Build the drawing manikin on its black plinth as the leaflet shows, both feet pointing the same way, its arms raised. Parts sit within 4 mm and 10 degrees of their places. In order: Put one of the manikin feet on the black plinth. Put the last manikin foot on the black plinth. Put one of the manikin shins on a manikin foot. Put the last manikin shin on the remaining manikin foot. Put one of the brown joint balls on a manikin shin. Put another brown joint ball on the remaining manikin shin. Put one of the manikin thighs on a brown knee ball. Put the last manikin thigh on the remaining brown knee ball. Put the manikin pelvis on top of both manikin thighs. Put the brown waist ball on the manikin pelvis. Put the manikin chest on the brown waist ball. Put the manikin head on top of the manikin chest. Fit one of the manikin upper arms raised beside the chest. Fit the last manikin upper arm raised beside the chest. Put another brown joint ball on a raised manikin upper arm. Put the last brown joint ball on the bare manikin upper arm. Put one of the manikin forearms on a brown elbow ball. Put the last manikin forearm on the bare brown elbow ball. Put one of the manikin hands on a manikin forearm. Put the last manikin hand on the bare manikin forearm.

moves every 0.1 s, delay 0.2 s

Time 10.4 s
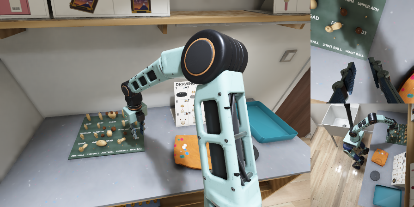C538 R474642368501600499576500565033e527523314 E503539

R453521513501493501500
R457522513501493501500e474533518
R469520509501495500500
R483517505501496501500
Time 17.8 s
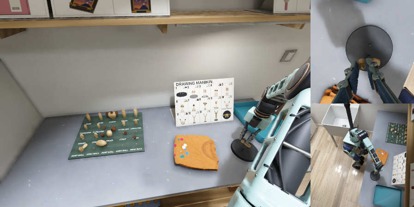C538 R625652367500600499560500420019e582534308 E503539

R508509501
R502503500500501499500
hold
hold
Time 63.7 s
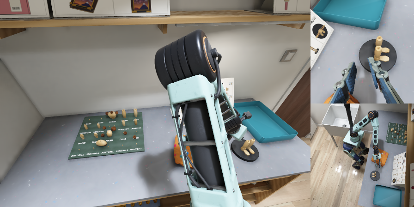C538 R602642366554577535563492423032e514523311 E503539

R447505508492494505500
R446505508492494505500e509489488
R445505509492493505500e511491492
R448505508492493505500e509494496
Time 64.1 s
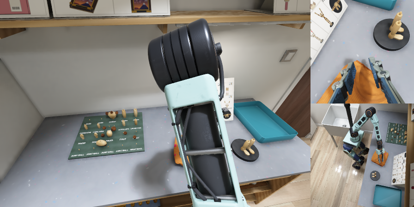C538 R578644369546584530570487430034e511518303 E503539

R447505508492494506500e506497499
R446505509493494506500e505500502
R445505509493493506500e503502504
R446505508493493506500e501503506
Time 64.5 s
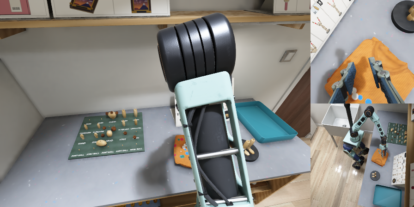C538 R555646372537590524577484439034e514516301 E503539

R446505508493493507500e499505508
R446505508494493507500e497507510
R447505508494493506500
R446505508494493506500
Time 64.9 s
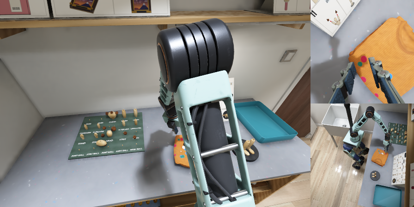C538 R531648375528595517584485449034e513518304 E503539

R446505508494492507500
R447505508495492507500
R447505509495493507500
R446505509495494506500
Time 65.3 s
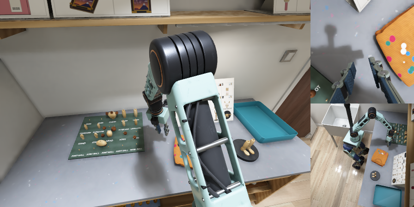C538 R507650378518598511591488460034e511522309 E503539

R446506509496494506500
R447509507496493507500
R452511507496493507500
R466513506497495505500
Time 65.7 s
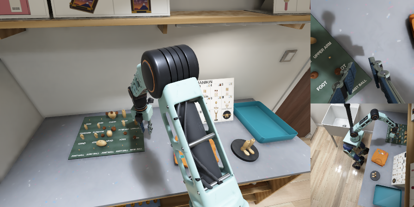C538 R484653382509600505595493469034e506529315 E503539

R479514503498496504500
R491509501
hold
hold
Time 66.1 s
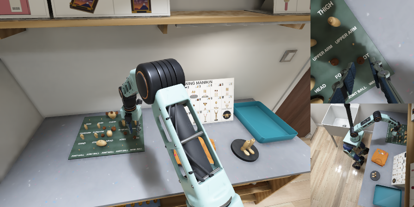C538 R468658384501600499598499478034e503538321 E503539

hold
R500507499500500501500
R500514498
R500518498
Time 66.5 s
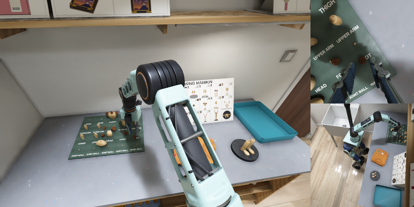C538 R467659384500600500598500478034e503538322 E503539

R500517499
R500513500
R500508500
R500504500
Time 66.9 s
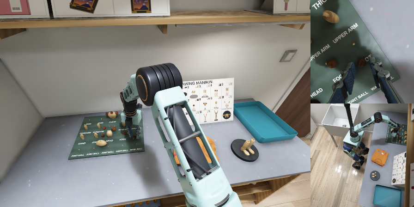C538 R467665383500600499598500478034e502541324 E503539

hold
hold
R500500500501500500466
hold
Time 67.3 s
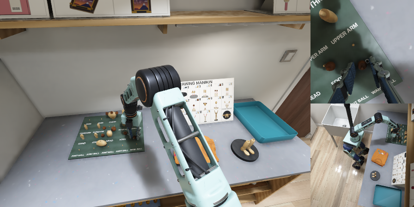C538 R467668383500600499598500478034e501543324 E503539

hold
hold
hold
hold
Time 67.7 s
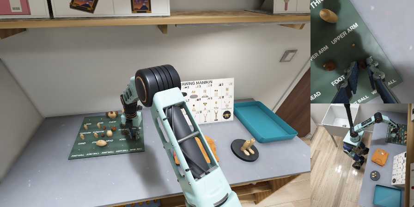C538 R467668383499600500598501478020e501542324 E503539

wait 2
R502488500500501500500
R506478499500503500500
R523475498499505500500
R540480497499506500500
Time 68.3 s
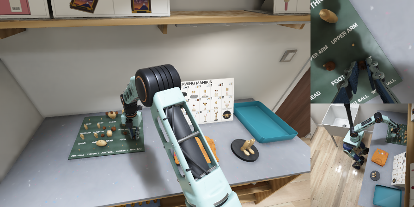C538 R468666383500600500597500478020e502541323 E503539

R550485496499506501500
R553489496500506500500
R554491496500506499500
R554492495499506499500
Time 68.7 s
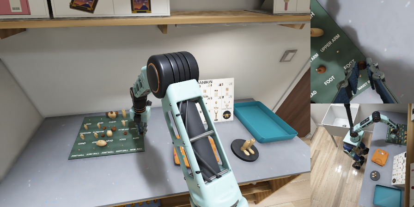C538 R482657382499600500595501470020e511532319 E503539

R554493495499506500500
R554493496499506500500
R554493496500506500500
R553493496500506499500
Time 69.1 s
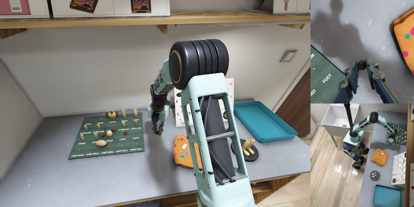C538 R506653381499600500592501461020e522525316 E503539

R553493496500506499500
R554493495499506500500
R554492496499507500500
R553493496499507499500
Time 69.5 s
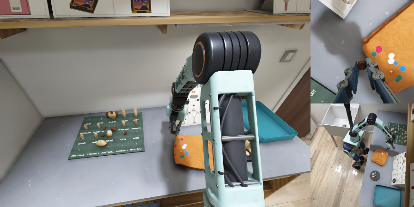C538 R529650379499600500588501453020e532521313 E503539

R553493496500506499500
R554493496500506499500
R554492496500506500500
R553493496500506500500
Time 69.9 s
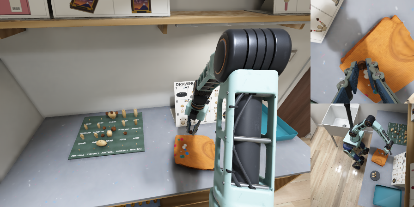C538 R553647377499600500583500445019e542520311 E503539

R553493496500506499500
R554493495500507499500
R554493496500507499500
R554493496500506500500
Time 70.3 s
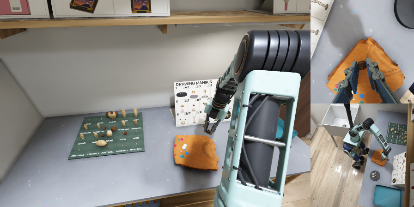C538 R576644376499600500578500437019e551521311 E503539

R554493496500506500500
R555493495500506499500
R554493496500506499500
R553494496500505499500
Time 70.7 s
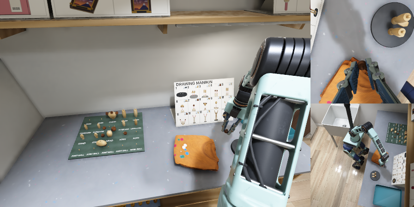C538 R600641374499600499571500430019e561524311 E503539

R553497496500505499500
R550500496501506500500
R536506497501505500500
R521510498500504499500
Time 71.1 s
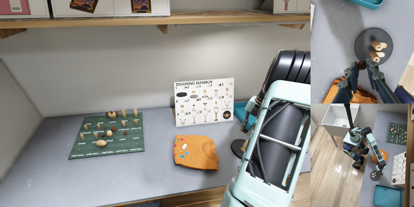C538 R624638372500600499565499424019e571531313 E503539

R509507500
hold
hold
hold
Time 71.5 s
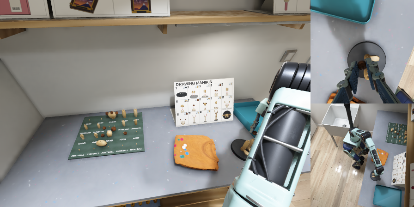C538 R635641371500600499561500420019e578536314 E503539

R498501496
R496503491501500500500
R496503489
R496502490
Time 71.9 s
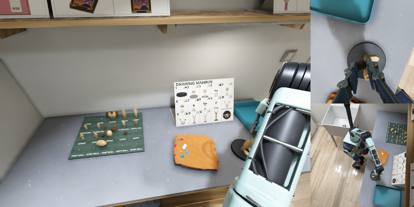C538 R634641371500600499561500421019e577536314 E503539

R497502492
R497502495
R499502497
R499502499
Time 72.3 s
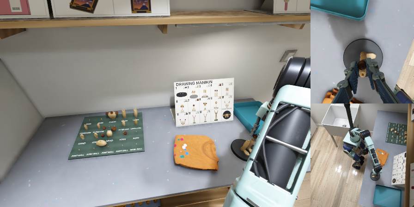C538 R633642367500600501561500420019e576532312 E503539

R500504500
R500505500
R500506500
R500506500
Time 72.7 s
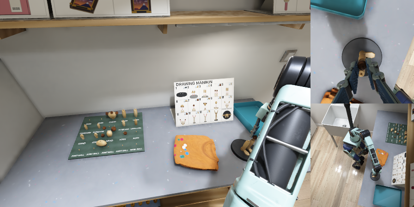C538 R632643366500600500561500420019e576532312 E503539

R500506500
R500505500
R500503500
hold
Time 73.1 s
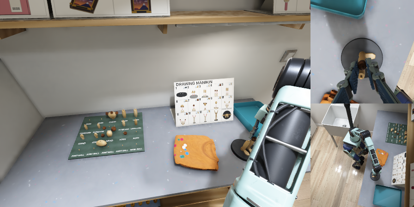C538 R633646366500600500561500420019e577534312 E503539

hold
R500501500500501500511
hold
hold
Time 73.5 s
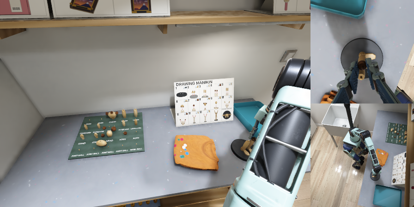C538 R633647366500600500561500420020e577534312 E503539

hold
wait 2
R500488500500499500500
R497477501500497500500
R485472502500491500500
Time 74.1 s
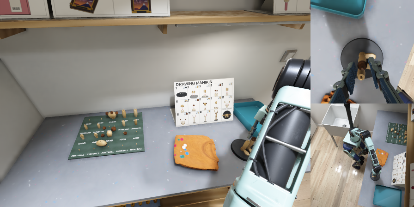C538 R633647366500600500560500420031e577534312 E503539

R470475504500487501500
R457483506500487501500
R450494508500488500503
R447502508499489500500
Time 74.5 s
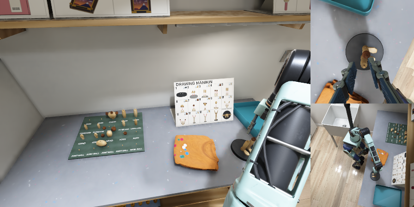C538 R626636367500600501569501428031e572527309 E503539

R447505508499489500500
R449506507500489500500
R449506507500489501500
R447506508500489501500
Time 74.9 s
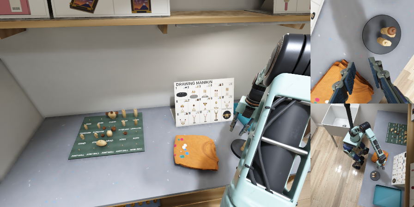C538 R604636370500600501581500441034e561521307 E503539

R448506508500490500500
R448506508499489500500
R448506508499489501500
R449506508500489501500
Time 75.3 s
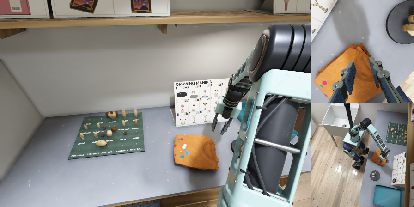C538 R581639373500600501589500454034e553518306 E503539

R448506508500489501500
R447506508500489500500
R448507508500489500500
R448506508500489501500
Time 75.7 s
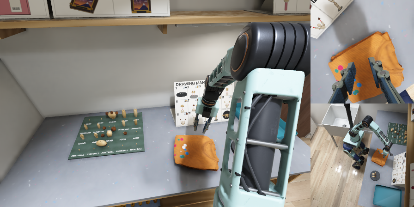C538 R558641376500600500595500470034e545518308 E503539

R449506508500489501500
R449506508500489500500
R447507508500489500500
R448506508500489501500
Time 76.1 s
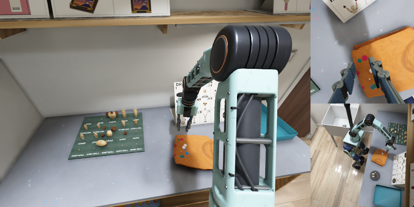C538 R535644380500600500599500486034e537519311 E503539

R448506507500489501500e485510510
R449506508501489500500
R449506508501489500500
R448506508500489501500
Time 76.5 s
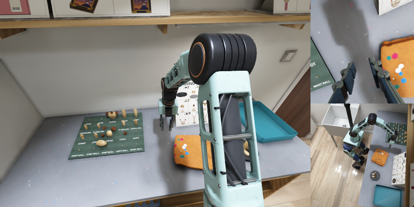C538 R512647383499600499600501503034e529523315 E503539

R447506508500489501500
R447507508500489501500
R447507508501489501500
R448507508501490500500
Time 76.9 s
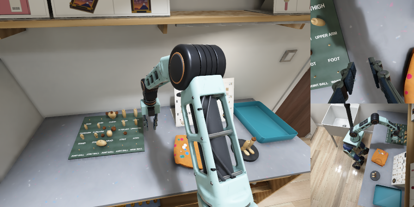C538 R490649386500600499598501520034e520529320 E503539

R448507508501491500500
R450510508500491501500
R454513507500490501500
R467515505501491501500
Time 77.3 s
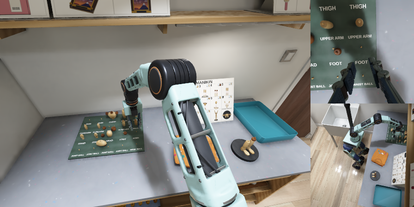C538 R467652389500600499594500535034e508539325 E503539

R481514503501494501500
R493508502
hold
hold
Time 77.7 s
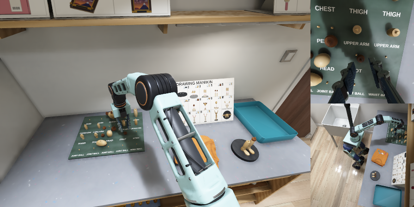C538 R452658391499600499589501546034e500550328 E503539

hold
R500507500
R500514499
R500517499500500499500
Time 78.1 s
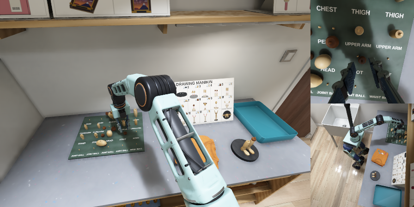C538 R451659391499600499589501546034e500551328 E503539

R500516500
R500512500
R500508500
hold
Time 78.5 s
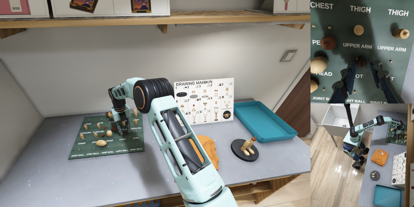C538 R451665391500600499589501546034e499554330 E503539

R500501500
R500500500500500500466
hold
hold
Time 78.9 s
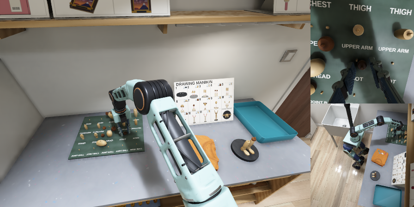C538 R452667391500600499589501546034e498555330 E503539

hold
hold
hold
hold
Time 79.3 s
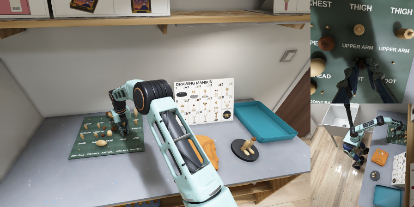C538 R451667391499600499589501546020e498555330 E503539

hold
R501489501500501500500
R504477500500503500500
R515469497500508500500
R529469495500512500500
R542475495500512500500
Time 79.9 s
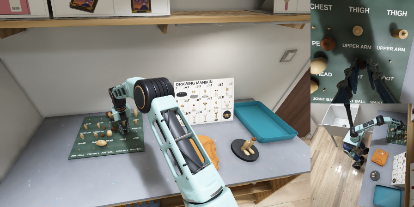C538 R452662391499600499590501544020e499552329 E503539

R549484494499511500500
R551491493499510500500
R551493493499509500500
R552494493499510499500
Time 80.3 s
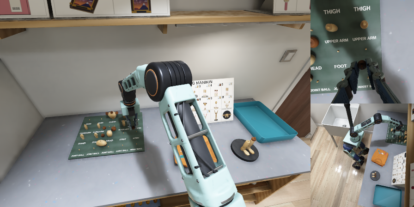C538 R469652389499600500596501528020e509538324 E503539

R552494493499510499500
R552494493499510500500
R552494493500510500500
R552495493500510499500
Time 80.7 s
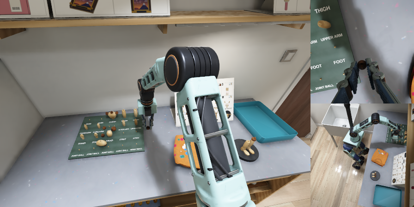C538 R491649386499600500599501514020e520529320 E503539

R553495493499511499500
R552494494499510500500
R552494494500510500500
R552494493500510500500
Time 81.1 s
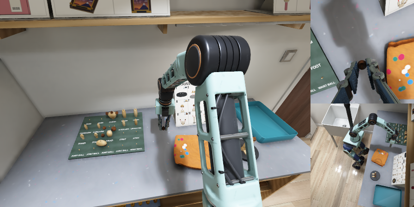C538 R514647384499600500600501498020e530523315 E503539

R552495493499510499500
R552495493499510499500
R552495493500511500500
R553494493500511500500
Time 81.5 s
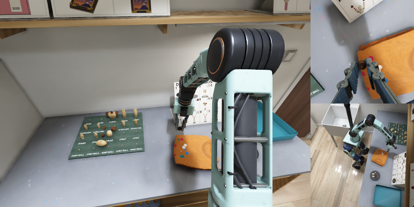C538 R537644381499600500599501483020e538520312 E503539

R552494494500510499500
R552494494500510499500
R553494493500510500500
R553495493500510500500
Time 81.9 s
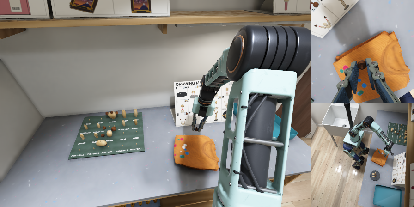C538 R560642378499600500595501468020e546519309 E503539

R552495494500511499500
R551495494500510499500
R552494493500510500500
R552495493500509500500
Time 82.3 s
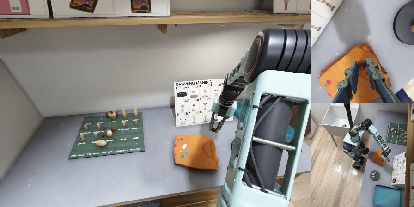C538 R583639376499600500588501453020e555520308 E503539

R552496493500509499500
R551499494500509499500
R548502494500509500500
R534507496500508500500
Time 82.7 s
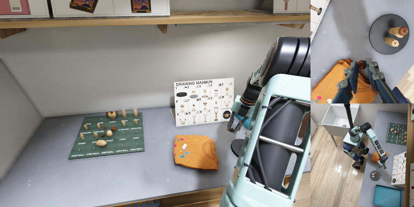C538 R605637373499600500581501441020e564524309 E503539

R521510497500506499500
R509507499
hold
hold
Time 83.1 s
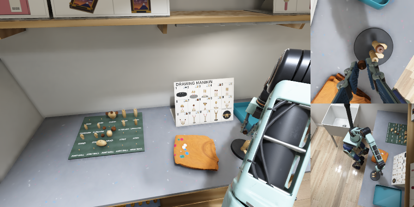C538 R621640371499600500574501432020e571529311 E503539

hold
R501502494
R503503488
R505503485
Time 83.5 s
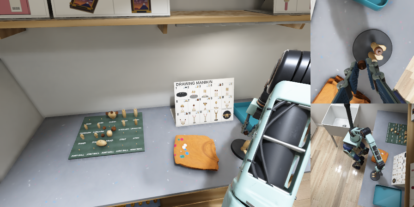C538 R622640371499600500573500432020e571529311 E503539

R505503486
R503503489
R502503493
R501502496
